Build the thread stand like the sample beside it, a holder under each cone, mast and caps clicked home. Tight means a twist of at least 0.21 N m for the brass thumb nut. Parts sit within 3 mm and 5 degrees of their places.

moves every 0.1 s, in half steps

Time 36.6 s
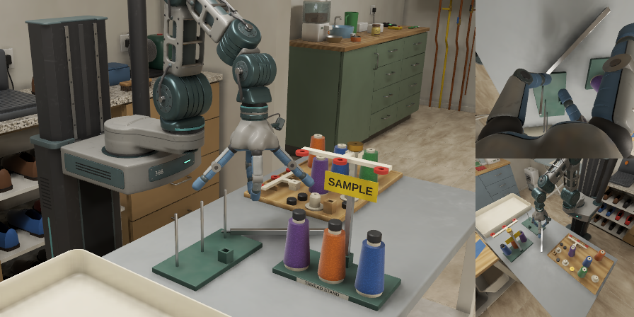C519 R510616538501600490511490401026t500478657i624500638m500523657r376500638e470510589

R502524501m500499500
R502546501
R503564499
R501570498
R500562500500500500500
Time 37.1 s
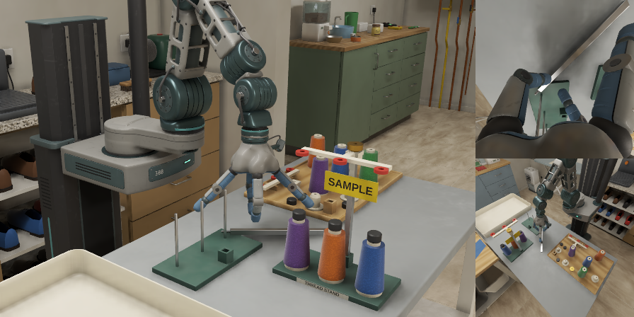C519 R511630538501600491511491401025t500478658i624500638m500522657r376500638e477512582

R499552502
R500542500
R498532499
R498518499
R500508500
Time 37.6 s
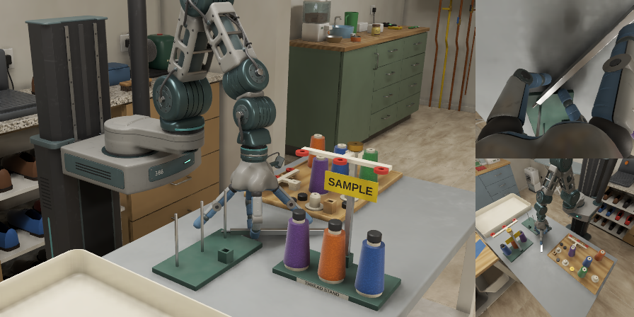C519 R511639538501600491511491401025t500478658i624500638m500522657r376500638e483515575

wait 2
R500500500
hold
Rt500506500m500496500
hold
Rt500506500m500495500
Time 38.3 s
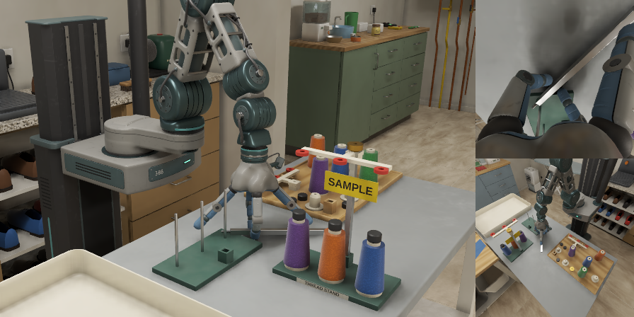C519 R511639538501600491511491401018t500482658i624500638m500520657r376500638e483515575

Rt500506499m500495500
Rt500506500m500495500
Rt500505500m500495500
Rt500501499m500499499
Rt500502498i498500502m500495497r502500501
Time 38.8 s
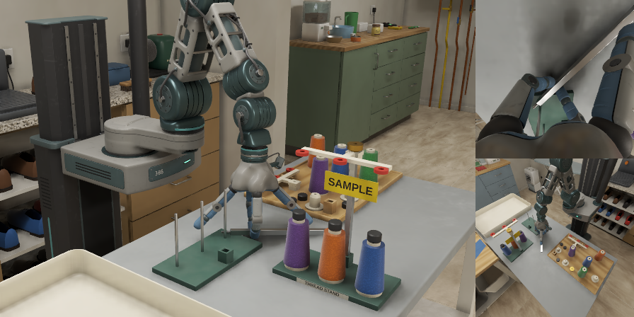C519 R511639538501600491511491401009t500488658i624500638m500516658r376500638e483515575

Ri496500503r504500503
Rt500504499i495500504m500494498r506500505
Ri495500504r506500505
Rt500504498i493500505r505500504
Rr506500504
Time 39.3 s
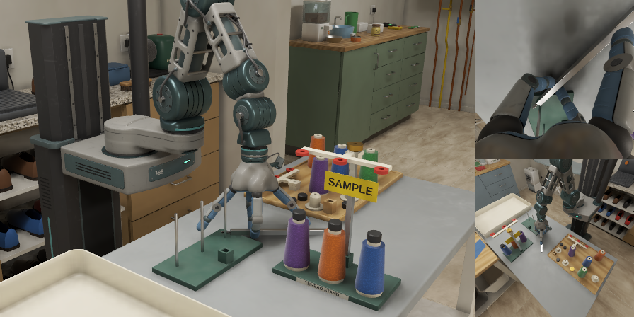C519 R511639538501600491511491401008t500488658i619500643m500515658r382500643e483515575

R500494500i495500504r505500504
R504476501
R508456503502500501500
R509444503
R511442504502500501500
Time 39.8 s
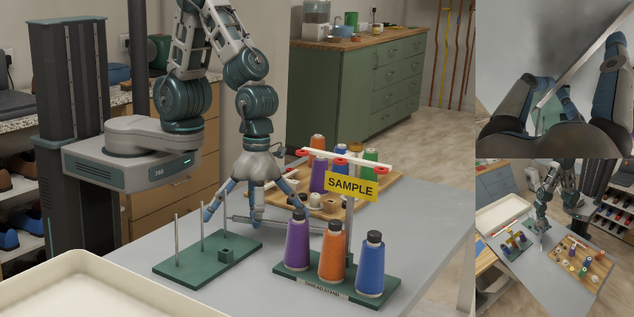C519 R512631538501600491511491401008t500488657i613500647m500515658r388500648e479513580

R515442506504500501500
R521444506
R525446507504500500500
R529448508506500500500
R531448507
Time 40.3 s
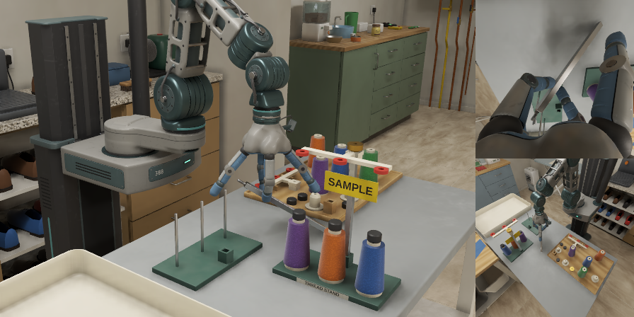C519 R518616540501600495511495401008t500488657i613500647m500516658r388500648e475511586

R534452506504500501500
R538452507504500501500
R540454508504500500500
R542458507504500500500
R542458507504500500500
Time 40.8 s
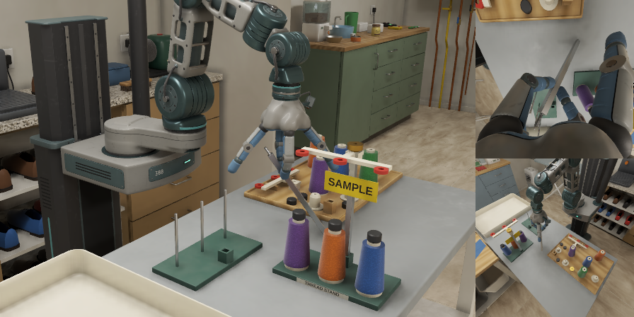C519 R528604542500600498511498401008t500488657i613500647m500516658r388500648e477511587

R540458506t500503499i499500501m500493496
R536456507502500501500
R526456505502500501500
R516462502i501500499m500494497
R509474499
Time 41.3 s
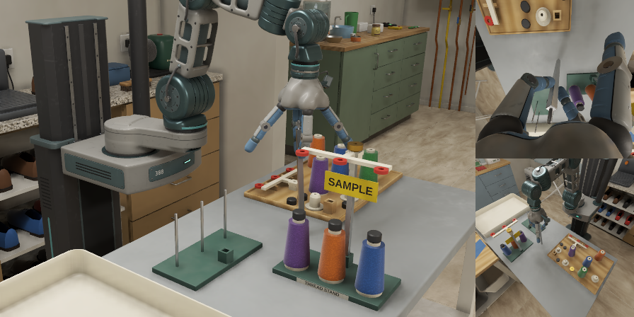C519 R535594544500600500511500401008t500487658i612500648m500515657r388500648e480512587

R503488499
R500496500i499500500
hold
hold
hold
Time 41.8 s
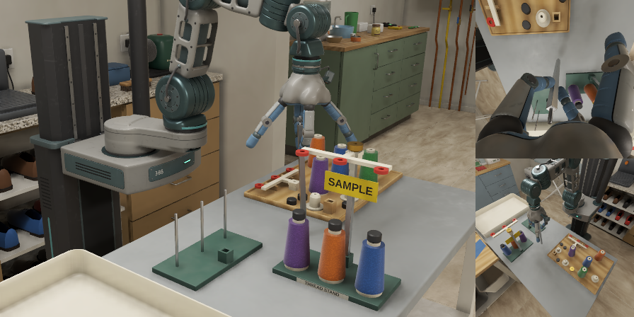C519 R536591544500600500511500401008t500487658i611500648m500515657r388500648e480512587

Rt500505498i501500500m500492497
Rt500510495i499500501m500485493r501500500
Rt500515491i496500503m500477487r503500502
Rt500516490i493500504m500476485r506500504
Ri493500504m500476485r507500504
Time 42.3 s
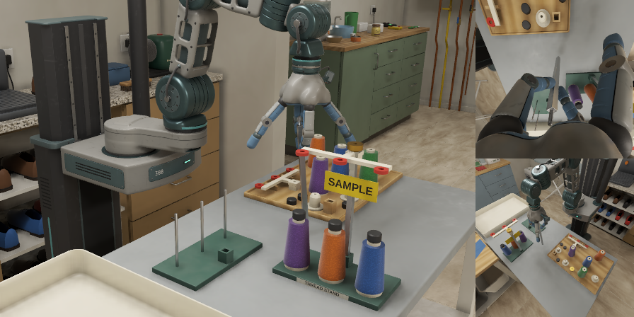C519 R536591544500600500511500401006t500489657i609500650m500514657r391500650e480512587

Ri493500504r507500504
Rt500515492i492500504r506500503
Rr506500503
hold
Ri497500501r504500502
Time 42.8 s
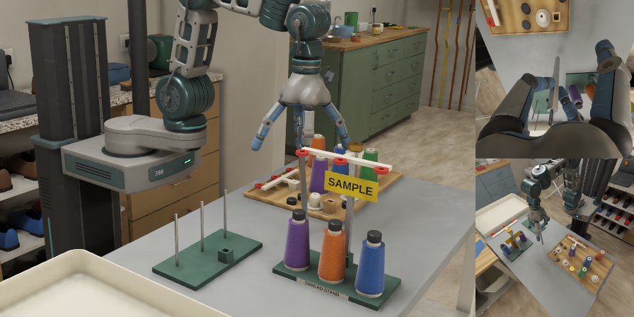C519 R536591544500600500511500401006t500489657i600500655m500514657r399500654e480512587

R501498496
R501490481500496500500
R499480461500490500500
R490472441500480500500
R476470432500474500500
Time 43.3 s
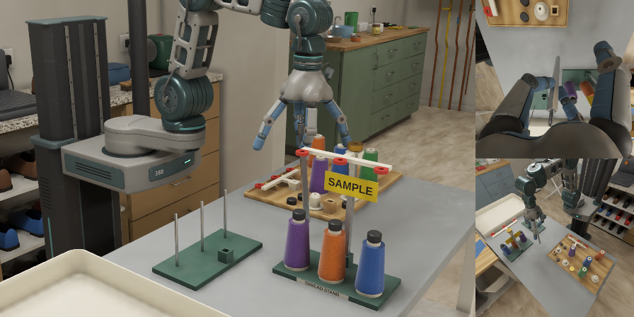C519 R536588536500600500518500402006t500489657i597500655m500514657r402500656e481513582

R447480442500470500500
R420492462500470500500
R403504486500472500500
R402512500500474500500
R406510500499472502500
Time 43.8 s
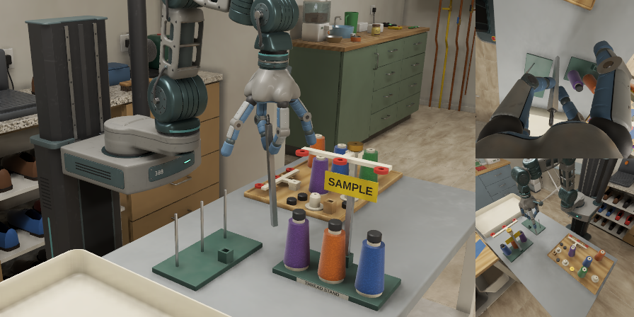C519 R515587528500600500544500410006t500489657i597500655m500514657r402500656e469510582

R416498491497470501500
R438484477497468503500
R460474468494466504500
R482466462493466506500
R492464457493466506500
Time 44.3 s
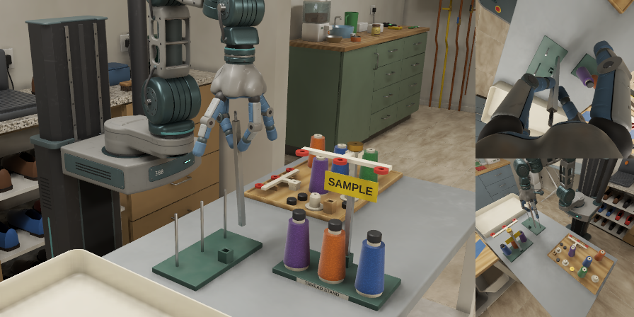C519 R501583523499600496566498425006t500489657i597500655m500514657r402500656e461510583

R497478456494468504500
R499498461494472504500
R498520476497484503500
R499532491497494501500
R498528499
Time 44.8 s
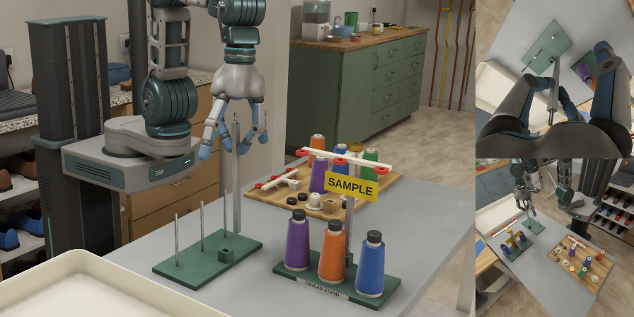C519 R500582514497600492581498442006t500489657i597500655m500514657r402500656e462510578

R500512500
R502504501500500500500
hold
hold
hold
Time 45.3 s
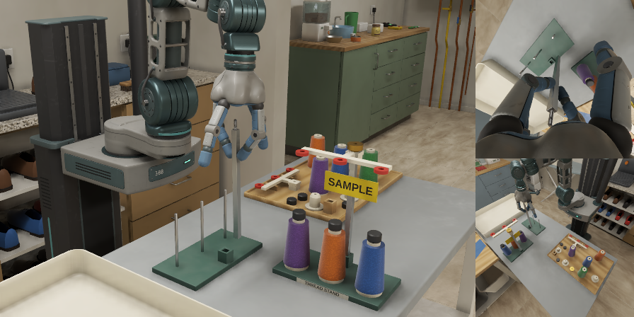C519 R500585514497600492581498442006t500489657i597500655m500514657r402500656e463510578

R497500497497498501500
R494504493497494501500
R495504492497494501500
R493504491497494501500
R494504493499496502500
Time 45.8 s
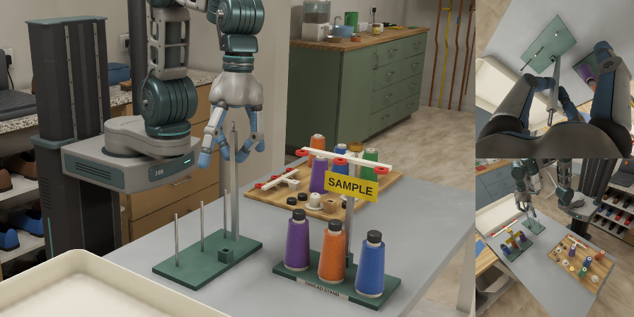C519 R499586512496599489584497445006t500489657i597500655m500514657r402500656e462510578

R496504494499496502500
R498502495
R497500497497498501500
hold
hold
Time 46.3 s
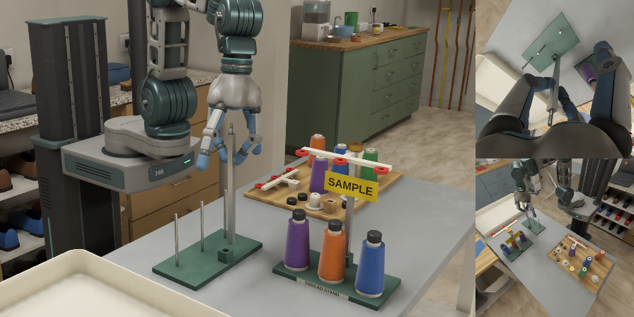C519 R498587511495599488585498447006t500489657i597500655m500514657r402500656e462510577

Rm500475484
hold
hold
hold
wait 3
R497500497
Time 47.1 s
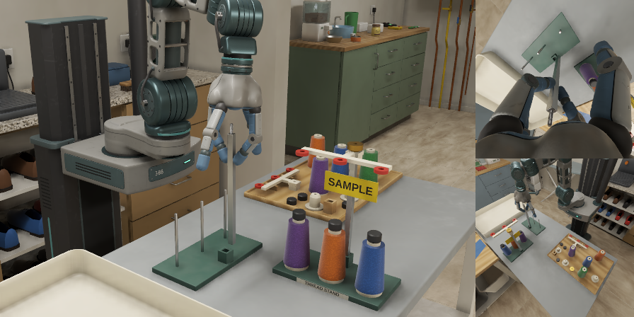C519 R498587511495599488585498447006t500489657i597500655m500514657r402500656e462510577

R496500494
R494500493500502500500
R494500493499502502500
R494502493
R496502494
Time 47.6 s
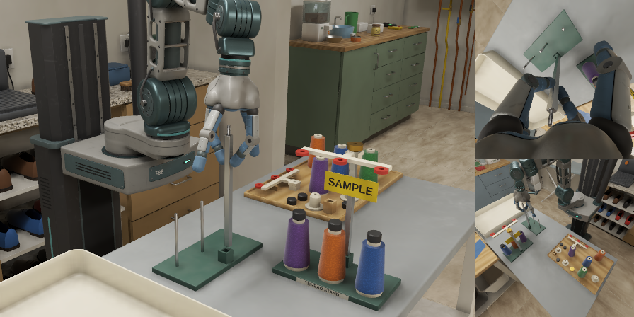C519 R497587509494599488585498447006t500489657i597500655m500514657r402500656e463510576

R494502493
R494502493499502502500
hold
R501504498
R500506500
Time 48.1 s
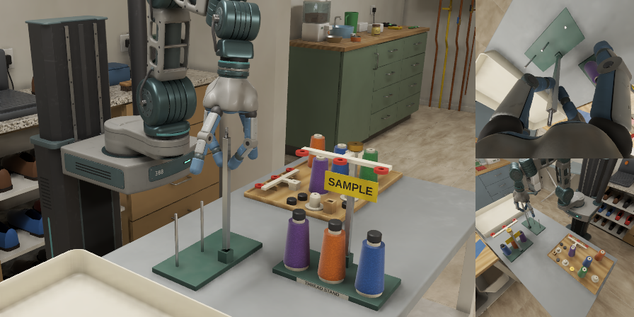C519 R496588508494599488584499446006t500489657i597500655m500514657r402500656e463510575

R498506499
R500504500
R500502500
hold
hold
R500502500
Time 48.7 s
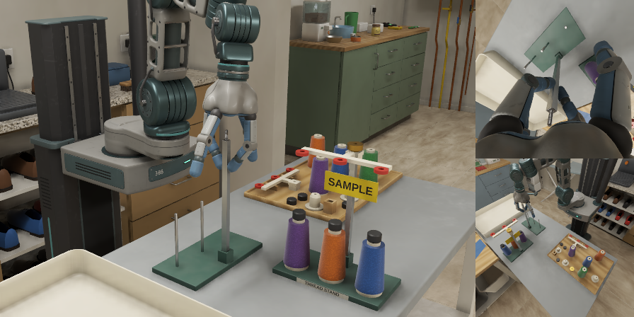C519 R496589508494599488584499446006t500489657i597500655m500514657r402500656e463510575

R500504500
hold
R500502500
hold
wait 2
R500506500
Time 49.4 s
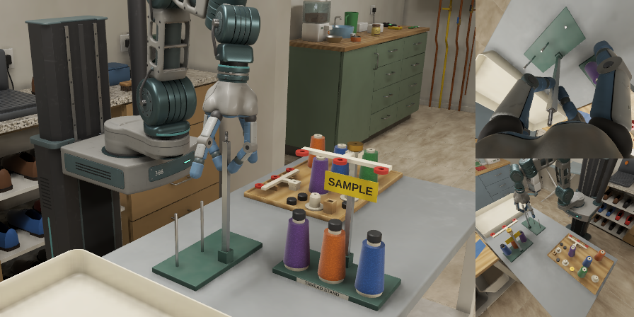C519 R496590508494599488584499446006t500489657i597500655m500514657r402500656e463510575

R500510500
R499512502
R500512500
R500508500
R500506500
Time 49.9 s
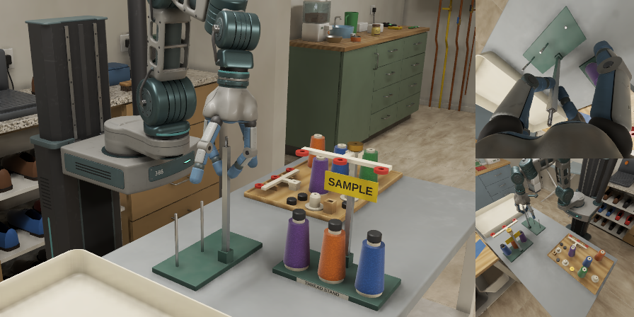C519 R496592508493599488584499446006t500489657i597500655m500514657r402500656e463511575

hold
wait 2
Rt500507496m500487493
Rt500499500m500499500
Rt500498500m500502500
Rt500496500m500504500
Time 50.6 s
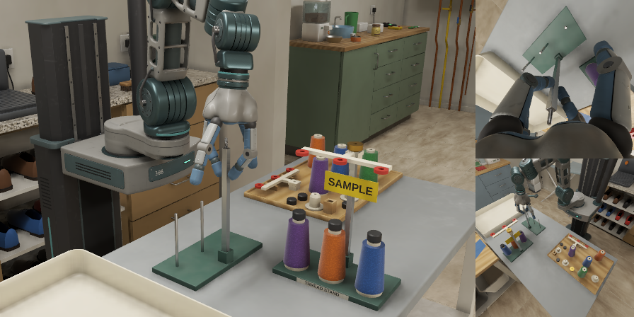C519 R496593508494599488584499446010t500486658i597500655m500516658r402500656e463511575

Rt500489499i508500496m500510499r493500496
Rt500483499i517500491m500516499r485500491
Rt500487500i516500491m500512500r485500491
Ri517500489m500506500r486500491
Ri512500491r489500492
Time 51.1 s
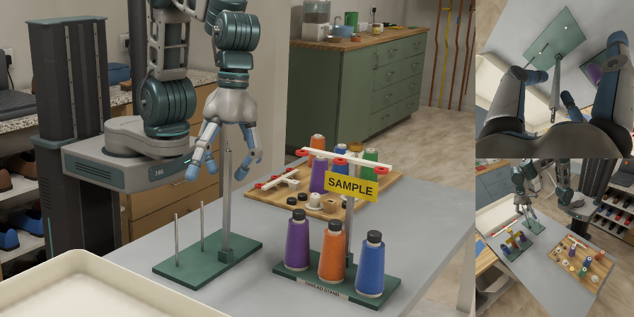C519 R496593508494599488584499446040t500470657i617500645m500530657r385500646e463511575

Ri509500492r490500493
Rr493500494
Ri503500497r495500496
hold
hold
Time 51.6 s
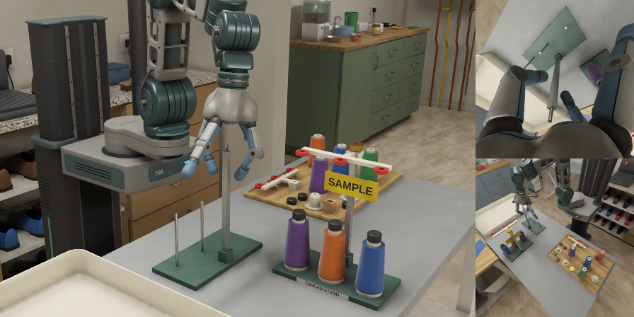C519 R496593508494599488584499446040t500470657i624500639m500530657r376500639e463511575

R500496500
R500476500
R500452500
R500428500
R498418499
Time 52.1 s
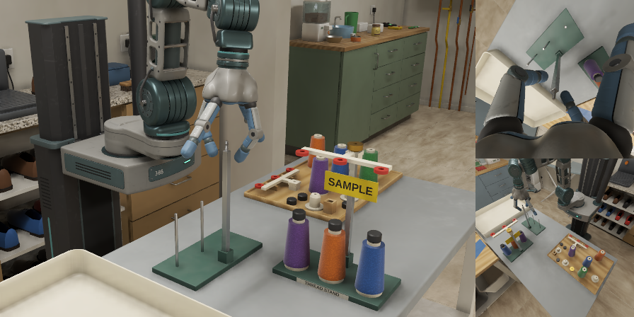C519 R496583508494599488584499446040t500470657i624500638m500529657r376500638e463510576

R500426500500500500500
R502444501
R502466501
R502486501
R500496500
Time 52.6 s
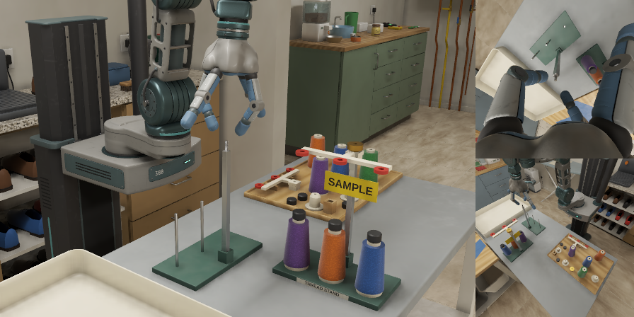C519 R496570508494599487584498446040t500470657i624500638m500529657r376500638e466511574

hold
hold
R500502500500500500500
hold
hold
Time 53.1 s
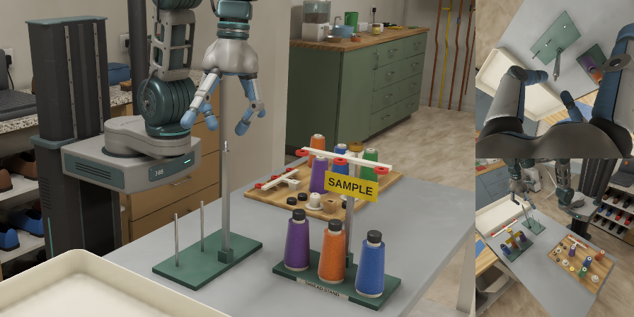C519 R496570508494599487584498446040t500470657i624500638m500529657r376500638e467511574

hold
Rt500491503i496500503m500509503r504500503
Rt500471506i487500510m500530506r513500510
Rt500452504i477500516m500551504r523500516
Rt500451497i474500515m500554497r525500515
Rt500464494m500538494r519500510
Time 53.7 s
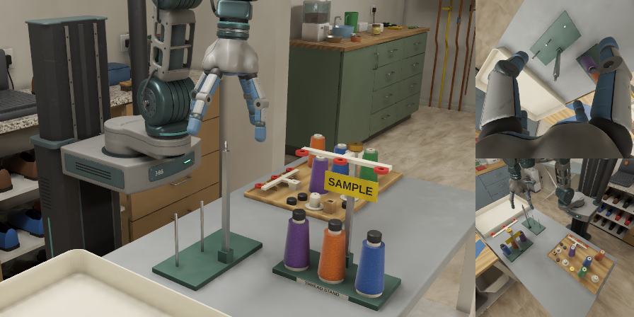C519 R496570508494599487584498446143t500418661i600500654m500581661r399500654e467511574

Rt500482495i489500505r511500505
hold
Rm500503499
Rt500506500i493500501m500495500r507500501
R500506496492500497500t500512500i488500500m500488500r513500500
R502510494483500494500t500512500i488500500r512500500
